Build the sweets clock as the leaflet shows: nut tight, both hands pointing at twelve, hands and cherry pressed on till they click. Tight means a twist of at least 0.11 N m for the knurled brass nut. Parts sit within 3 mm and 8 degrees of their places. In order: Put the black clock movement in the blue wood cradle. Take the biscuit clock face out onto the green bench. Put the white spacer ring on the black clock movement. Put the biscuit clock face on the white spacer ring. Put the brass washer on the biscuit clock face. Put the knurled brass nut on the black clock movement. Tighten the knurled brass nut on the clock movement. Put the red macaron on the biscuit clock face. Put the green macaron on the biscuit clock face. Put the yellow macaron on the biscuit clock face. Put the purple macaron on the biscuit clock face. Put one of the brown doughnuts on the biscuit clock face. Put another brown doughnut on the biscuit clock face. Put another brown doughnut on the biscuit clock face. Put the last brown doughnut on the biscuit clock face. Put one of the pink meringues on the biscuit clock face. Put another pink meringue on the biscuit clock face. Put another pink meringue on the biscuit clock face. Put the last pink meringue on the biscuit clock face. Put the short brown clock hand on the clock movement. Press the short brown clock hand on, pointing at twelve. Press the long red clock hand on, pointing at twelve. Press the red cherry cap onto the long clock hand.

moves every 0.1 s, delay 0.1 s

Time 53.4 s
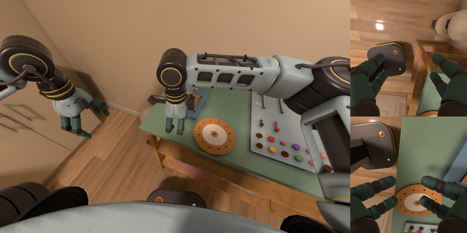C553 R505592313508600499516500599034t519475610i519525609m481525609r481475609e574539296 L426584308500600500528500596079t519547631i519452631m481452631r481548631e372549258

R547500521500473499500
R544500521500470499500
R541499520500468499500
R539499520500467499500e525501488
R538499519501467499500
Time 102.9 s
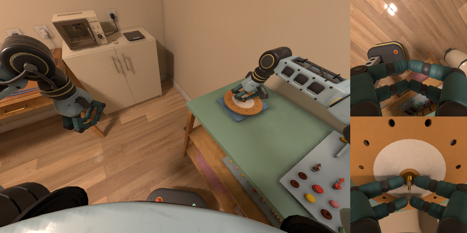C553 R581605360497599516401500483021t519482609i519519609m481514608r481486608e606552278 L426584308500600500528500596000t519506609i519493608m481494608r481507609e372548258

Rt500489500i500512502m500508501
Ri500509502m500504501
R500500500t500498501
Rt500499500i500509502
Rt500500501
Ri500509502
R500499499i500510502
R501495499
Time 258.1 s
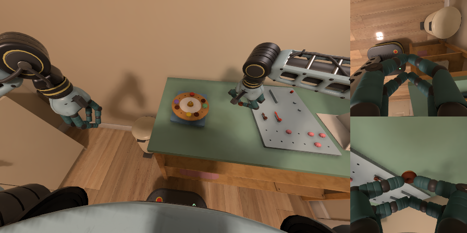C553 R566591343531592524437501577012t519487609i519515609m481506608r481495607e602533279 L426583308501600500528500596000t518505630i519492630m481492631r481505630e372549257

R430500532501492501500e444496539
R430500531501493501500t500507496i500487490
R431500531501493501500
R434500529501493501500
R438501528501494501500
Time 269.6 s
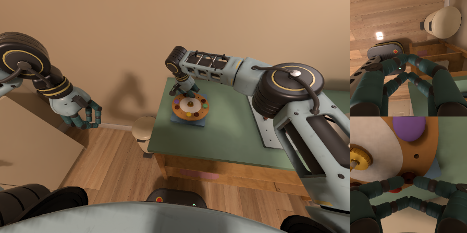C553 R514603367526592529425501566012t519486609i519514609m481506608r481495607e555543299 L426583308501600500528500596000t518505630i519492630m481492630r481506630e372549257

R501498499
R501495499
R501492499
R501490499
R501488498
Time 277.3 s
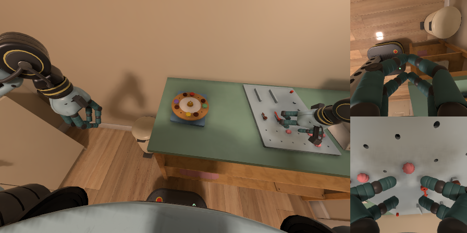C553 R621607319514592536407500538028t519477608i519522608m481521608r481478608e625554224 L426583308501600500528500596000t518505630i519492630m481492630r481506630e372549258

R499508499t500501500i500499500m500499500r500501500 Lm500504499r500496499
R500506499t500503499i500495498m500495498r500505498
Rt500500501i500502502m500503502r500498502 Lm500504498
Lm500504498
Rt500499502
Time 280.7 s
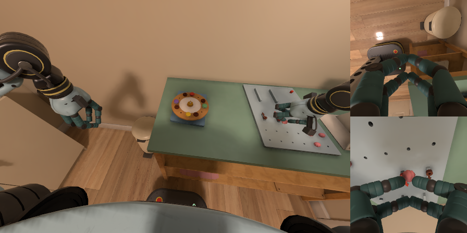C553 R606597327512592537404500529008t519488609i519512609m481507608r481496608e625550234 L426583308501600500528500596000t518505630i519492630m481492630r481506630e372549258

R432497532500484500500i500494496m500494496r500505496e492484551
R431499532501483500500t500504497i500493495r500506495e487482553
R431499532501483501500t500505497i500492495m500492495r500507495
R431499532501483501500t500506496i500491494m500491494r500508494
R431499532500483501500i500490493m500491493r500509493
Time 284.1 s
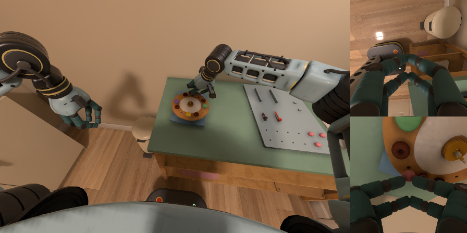C553 R525599365488592537405500469008t519488609i519513609m481507608r481496609e587542291 L426583308501600500528500596000t518505630i519492630m481492630r481506630e372549257

R501506499
R501506498
R501505499
hold
hold
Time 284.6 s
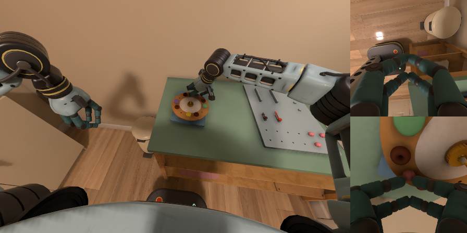C553 R525602366488592538405500469008t519488609i519513609m481507608r481496609e587543292 L426583308501600500528500596000t518505630i519492630m481492630r481506630e372549257

hold
Rt500502499i500496498m500497498r500504498
Rt500501499i500499499m500499499r500501499
Rt500499500i500501500m500501500r500499500
Rt500496500i500504500m500503500r500497500
Rt500494500i500506500m500505500r500495500
Rt500488501i500513502m500516500r500485500
Ri500509500r500483500
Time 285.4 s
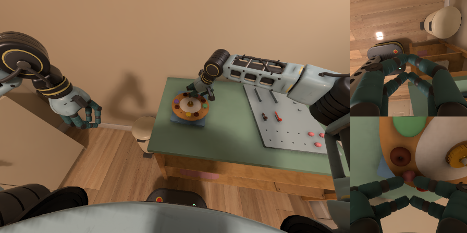C553 R525602366488592538405500469017t519483609i519517609m481511609r481491609e587543292 L426583308501600500528500596000t518505630i519492630m481492630r481506630e372549257

Ri500506500
Rt500498500
Rm500502500
hold
hold
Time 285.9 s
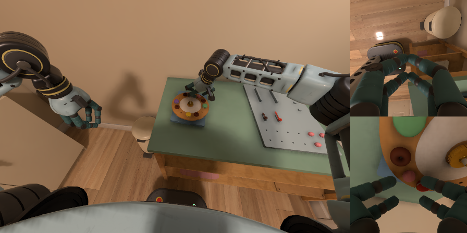C553 R525602366488592538405500469033t519475609i519525609m481525609r481476609e587543292 L426583308501600500528500596000t518505630i519492630m481492630r481505630e372549257

Lr500496499
R500499499
R501497498
R502490498 Lt500499499
R508483496
R525481489500502500500
R546483480500506500500e535490477
R563488474499512500500e545491467
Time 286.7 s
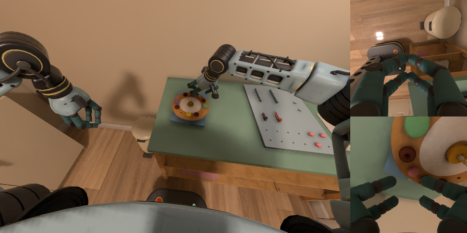C553 R532597363488592538404500471033t519475609i519525609m481525609r481476609e593541288 L426583308501600500528500596000t518505630i519492630m481492630r481505631e372549257

R573494470499518500500
R577498468499523500500
R578500468499525500500
R578500467499526499500 Lt500498499
R578500467499526499500e533505452
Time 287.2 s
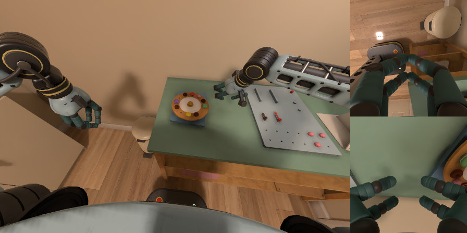C553 R562595351500592540400499500033t519475609i519525609m481525609r481476609e612541270 L426583308501600500528500596000t518505630i519492630m481492630r481505631e372549257

R578500467499526500500e528506452 Lt500498500
R578500466499526500500e525508450
R577501466499527500500
R578501466499527499500
R578500466499527499500 Lt500498499
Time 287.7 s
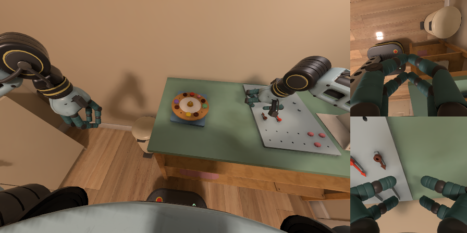C553 R594595338513592537407499536033t519475609i519525609m481525609r481476609e622545249 L426583308501600500528500596000t518505631i519492630m481492630r481505631e372549257

R577500465499526499500
R577500464499526500500
R577500464499526500500 Lt500498499
R577502464499526499500
R574505465499523499500 Lr500497498
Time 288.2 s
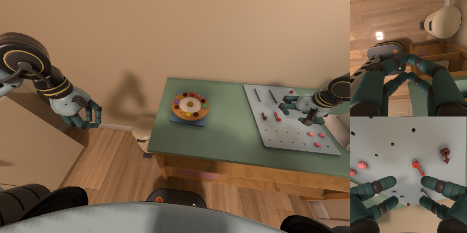C553 R623595325524592530423499564033t519475609i519525609m481525609r481476609e625549235 L426583308501600500528500596000t518505630i519492630m481492630r481505631e372549257

R563514470499518499500
R550522476499512499500
R532525485
R517522491
R507514496
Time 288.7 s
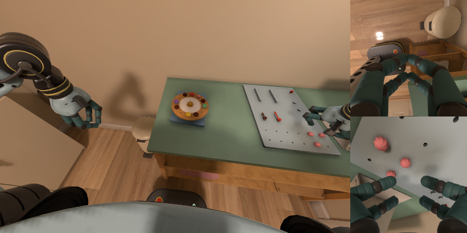C553 R645603315530593524438500578033t519475609i519525609m481525609r481476609e625553226 L426583308501600500528500596000t518505630i519492630m481492630r481505630e372549258

hold
hold
R499500499
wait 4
R498499499
hold
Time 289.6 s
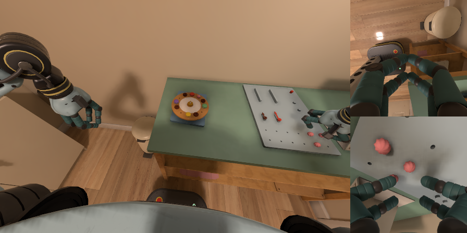C553 R646605315530592524438500579033t519475609i519525609m481525609r481476609e625553225 L426583308501600500528500596000t518505630i519492630m481492630r481505630e372549258

hold
hold
hold
R499504500501501500500t500501499i500498499m500498499r500502499
R498508499t500504498i500494497m500494497r500506497
R498511499t500502499i500497499m500497499r500503499
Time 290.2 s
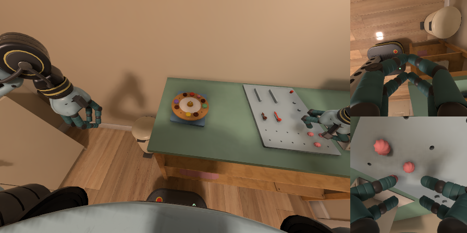C553 R645606315530592524439500579031t519476609i519524609m481524609r481477609e625553225 L426583308501600500528500596000t518505630i519492630m481492630r481505630e372549258

R499510499500501499500t500504498i500494497m500494497r500506497
R500508499t500501500i500499500m500499500r500501500 Lr500496499
R500505499t500503499i500495499m500496499r500504499
R499503499t500499502i500502503m500502503r500497503
Ri500503502 Lm500504498
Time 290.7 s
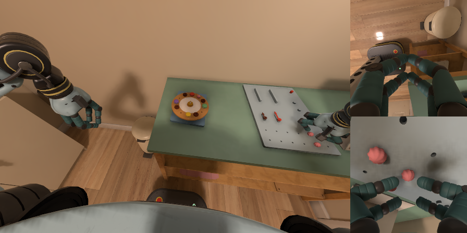C553 R645610315531592523439500580021t519480607i519518607m481518607r481482607e625553225 L426583308501600500528500596000t518505630i519492630m481492630r481505630e372549258

Rm500503502
hold
hold
Rt500505500i500495500m500495500r500505500
Ri500495500
Rt500505500i500495500m500495500r500505500
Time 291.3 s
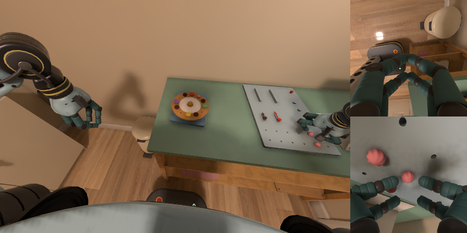C553 R645610315531592523439500580025t519480609i519521609m481521609r481479609e625553225 L426583308501600500528500596000t518505630i519492630m481492630r481505631e372549258

Rt500505500i500495500m500495500r500505500 Lr500497498
Rt500505500i500495500m500495500r500505500
Rt500505500i500495500m500495500r500505500
Rt500500499i500495500m500495500r500505500
Ri500501500m500495500r500505500 Lm500503499
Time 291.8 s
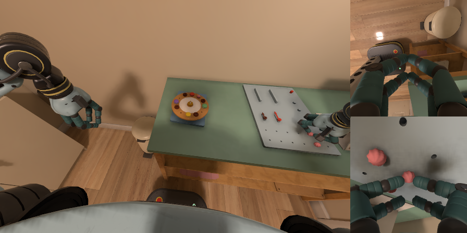C553 R645610315531592523439500580009t519487610i519513609m481512609r481488609e625553226 L426583308501600500528500596000t518505630i519492630m481493630r481506630e372549258

Rm500495500r500505500
Rm500495500r500505500
Rt500501500i500498499m500499499r500501499
Rt500503499i500494497m500498497r500503497
hold
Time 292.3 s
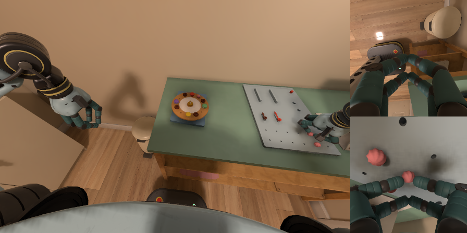C553 R645610315531592523439500580010t519487609i519513609m481507609r481493609e625553226 L426583308501600500528500596000t518505630i519492630m481492630r481506630e372549258

R500498499m500497498
R500497499t500503498r500503498
R500496499i500495498m500497498
R499492500m500497498
R499485500r500503498
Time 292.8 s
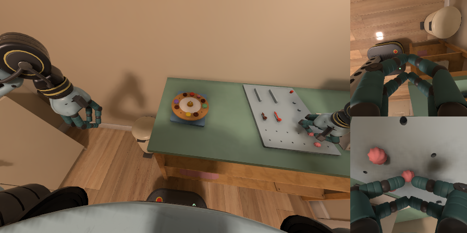C553 R645609315531592523439500580008t519487608i519512609m481506608r481494608e625553225 L426583308501600500528500596000t518505630i519492630m481492630r481506630e372549258

R491476502
R477467504500501500500
R460467508500502500500
R445474511500504500500t500504498i500494496m500496497r500504497
R436485513500506500500t500505497i500493495m500495496r500505496
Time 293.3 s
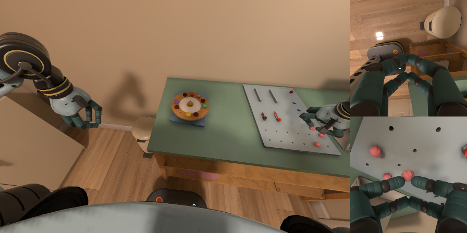C553 R634598317532592523441500581008t519487608i519511609m481506608r481494608e625552228 L426583308501600500528500596000t518505630i519492630m481492630r481506630e372549258

R432493514500507500500i500492494m500494496r500506495
R431497513500507500500t500506496i500490493m500493495r500507495e497486539 Le500500501
R430499514500507501500i500489492m500492494r500508494
R429499513500507501500t500507495
R428499513500507501500r500508494
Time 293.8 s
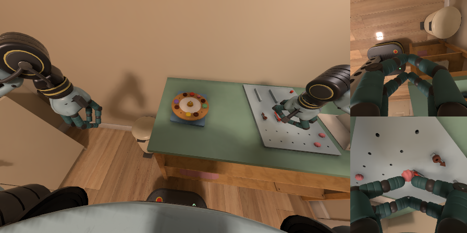C553 R606596323534592520450500586008t519487608i519511609m481505607r481494607e623546244 L426583308501600500528500596000t518505630i519492630m481492630r481506630e372549258

R427499514500507500500
R426500514500507500500e473482560
R426500514500507501500
R426500514500508501500
R426500514500508501500
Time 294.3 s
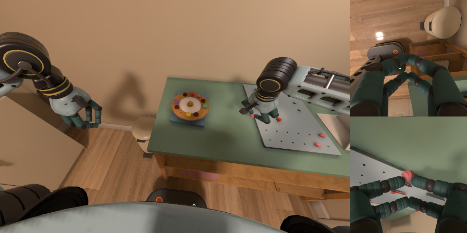C553 R580596328536592517458500591008t519487608i519512609m481505607r481495607e616541263 L426583308501600500528500596000t518505630i519492630m481492630r481506630e372549257

R426500514500507501500e450491554
R426500514500507501500
R426500514501506501500
R431500513501505501500
R438500512501504501500
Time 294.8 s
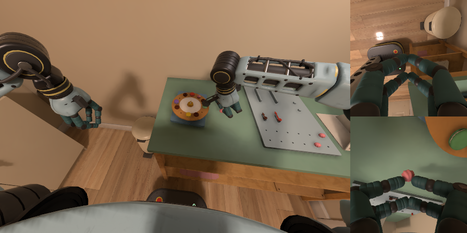C553 R547596335538592512468500595008t519488608i519512609m481505607r481495607e591538288 L426583308501600500528500596000t518505630i519492630m481492630r481506630e372549257

R452502509
R468504506
R482505503
Rt500505497i500490492m500494495r500507495 Lr500496499
Rt500503499i500493495m500497498r500504498 Lm500504499
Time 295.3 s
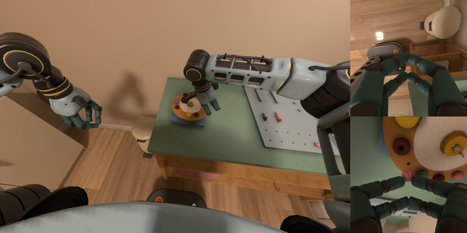C553 R534597338538592511471500596008t519488608i519512609m481505607r481495607e580539294 L426583308501600500528500596000t518505630i519492630m481492630r481506630e372549257

Ri500494496m500498499r500502499
Rt500503499 Lt500499499
Ri500495496r500503498
hold
hold
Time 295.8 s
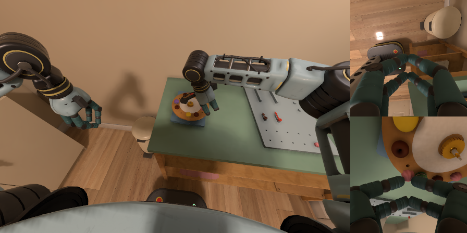C553 R533597338537592512470500596008t519487609i519511609m481506608r481494608e579539294 L426583308501600500528500596000t518505630i519492630m481492631r481505631e372549257

Re500496499
R502499498
hold
hold
R501500499
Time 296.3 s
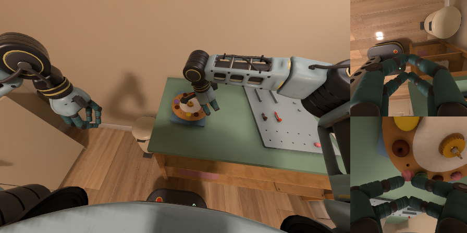C553 R533597338537592512470500596008t519487609i519511609m481506608r481494608e579538294 L426583308501600500528500596000t518505630i519492630m481492631r481505631e372549257

Lt500498499
hold
R501500499 Lt500498500
R501503499
R501506500
R501508500 Lm500503498r500497498
R501508500 Lt500498499
R501507499
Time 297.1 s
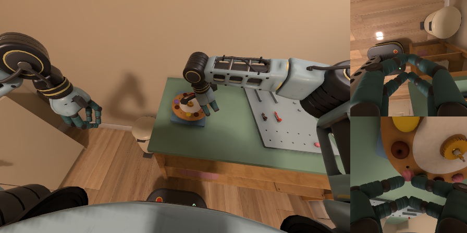C553 R533599338537592512470500596008t519487609i519511609m481506608r481494608e579539294 L426583308501600500528500596000t518505631i519492630m481492630r481506630e372549257

R501507499
R501506499 Lt500498499
R501505499
hold
R500502499
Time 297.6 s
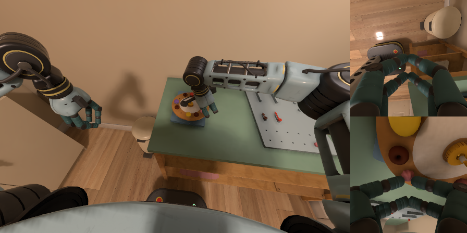C553 R534602338537592512470500596008t519487609i519511609m481506608r481494608e579540294 L426583308501600500528500596000t518505630i519492630m481492630r481506630e372549257

hold
Rt500504497i500496498
R501500499i500494497m500496497r500504497
Rt500505496i500493496m500495496r500505496
Rt500503498i500497498m500497498r500503498
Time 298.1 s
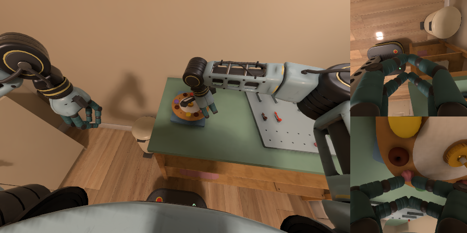C553 R533602338537592512470500595008t519487609i519511609m481506608r481494608e579541295 L426583308501600500528500596000t518505630i519492630m481492630r481506630e372549257

Rt500500501i500500499m500500501r500500501
Rt500498500i500502500m500503500r500498500
Rt500495500i500505500m500505500r500496500
Rt500489500i500511501m500514500r500486500
Rt500489501i500512501m500516501r500484501
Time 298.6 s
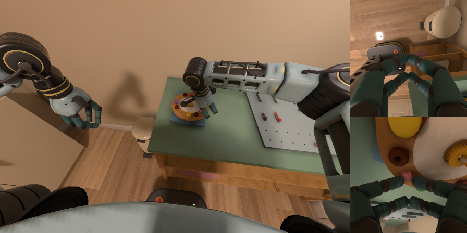C553 R533602338537592512470500596014t519484609i519514609m481510608r481491608e579541295 L426583308501600500528500596000t518505630i519492630m481492630r481506630e372549257

Rt500493500r500487501
hold
hold
Rr500498500
hold
hold
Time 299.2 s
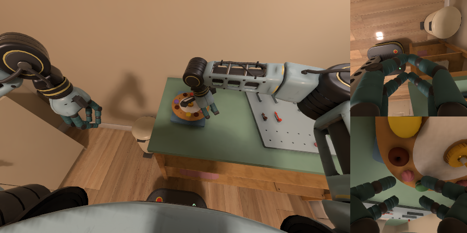C553 R533602338537592512470500596034t519475609i519525610m481524609r481475610e579541295 L426583308501600500528500596000t518505630i519492630m481492630r481506630e372549257

R501499499
hold
R504496498
R509493496
R523492491
R542494485500501500500
R560497479500502500500
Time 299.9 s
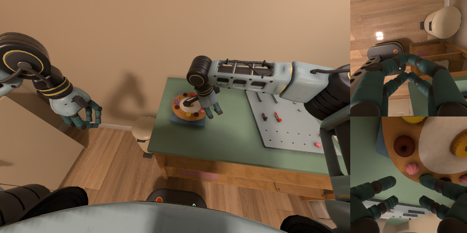C553 R540600336537592512470499596034t519475609i519525610m481524609r481475610e586540292 L426583308501600500528500596000t518505630i519492630m481492630r481506630e372549257

R571499475500503500500e557497463
R576500473499503500500
R578500472499504500500
R578500472499504500500
R578500472499505499500
